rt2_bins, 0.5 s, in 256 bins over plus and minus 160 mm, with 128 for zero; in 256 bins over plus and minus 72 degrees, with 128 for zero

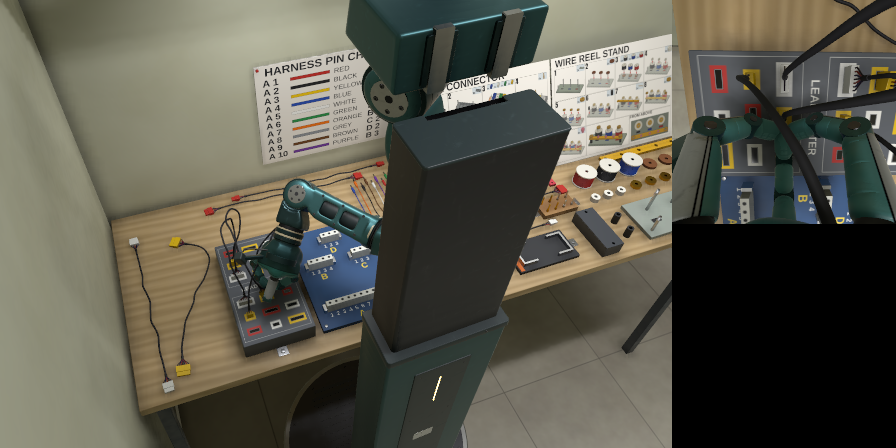R 182 222 846, 3 29 -96, 86 -50 -13, 2, tips 0 -14 136, 11 7 137, 1 0 130. Base. Camera -571 385 1924, 61 -26 -75, -37 -93 2

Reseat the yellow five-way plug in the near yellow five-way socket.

0 129 127 121 127 128 128 255 128 128 128 128 128 128 128 128 128 128 128 128
